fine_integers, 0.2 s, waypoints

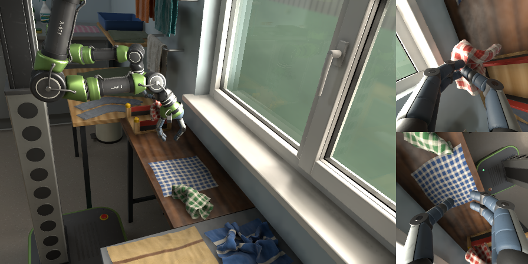R 367 -255 203, 0 0 -100, -92 38 0, 28, tips 0 -23 145, 12 22 147, -12 22 146. L 429 91 222, 64 -24 -73, -59 45 -67, 0, tips 0 6 144, 12 -3 146, -12 -5 146. Base. Camera -39 -1247 822, 41 77 -48, 90 -42 10
36697,-25469,20256,-17439,26089,25,2845,0,-2324,14548,1152,2237,14667,-1152,2224,14647,42902,9100,22175,-12067,22338,-7660,0,0,593,14420,1152,-339,14597,-1151,-550,14608,0,0,0

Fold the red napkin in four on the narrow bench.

36723,-25489,20247,-17438,26089,32,2895,0,-2352,14554,1151,2274,14694,-1151,2267,14700,43286,13384,22321,-13608,20330,-8397,0,0,-2350,12488,1152,1994,13213,-1151,1893,13204,-5,1,3
